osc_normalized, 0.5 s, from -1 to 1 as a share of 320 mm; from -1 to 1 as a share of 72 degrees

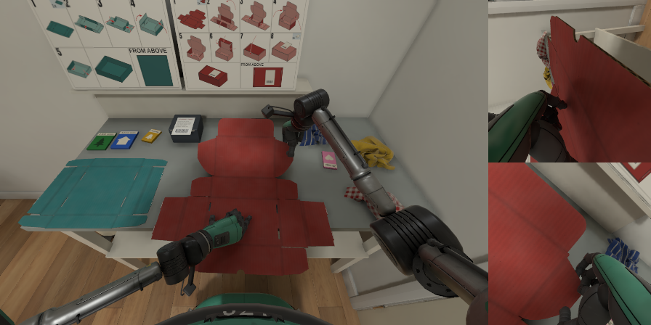R 562 -146 903, -25 0 -97, 97 0 -25, 31, tips 16 16 107, 16 79 108, 6 44 75, -10 40 66, -21 39 59. L 360 41 813, 83 -1 -56, 1 100 1, 69, tips 15 10 123, 15 -104 124, 6 -44 75, -10 -41 66, -21 -39 59. Base. Head 0 45. Camera 107 0 1361, 66 0 -75, 0 -100 0

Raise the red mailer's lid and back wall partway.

[-0.344, 0.000, 0.188, 0.001, 0.034, -0.003, 0.37, 0.000, 0.000, 0.000, -0.001, -0.002, -0.003, 0.000, 0.000, 0.000, 0.000, 0.000, 0.000, 0.000, 0.000, 0.000, 0.001, 0.001, 0.005, 0.000, 0.000, 0.000, -0.43, 0.002, -0.001, -0.001, 0.001, -0.004, -0.001, 0.000, 0.000, 0.000, 0.000, 0.000, 0.000, 0.000, 0.000, 0.000, 0.000, 0.000, 0.000, 0.000, 0.000]
